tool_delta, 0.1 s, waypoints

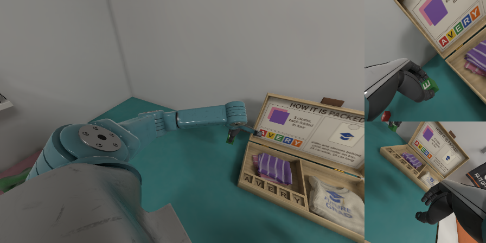R 390 440 -14, 0 100 0, 53 0 85, 31, tips 15 24 124, 21 70 125, 4 70 126. L 227 453 447, 0 100 0, -42 0 -91, 28, tips 15 -26 124, 21 -68 125, 4 -69 125. Base. Head 57 39. Camera 1338, 0 63 78, 100 0 0

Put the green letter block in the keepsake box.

R500500499t500500500i500499500m500499500 L514515499499500516486t501488497i500507498m500504499 B500500500 E500500
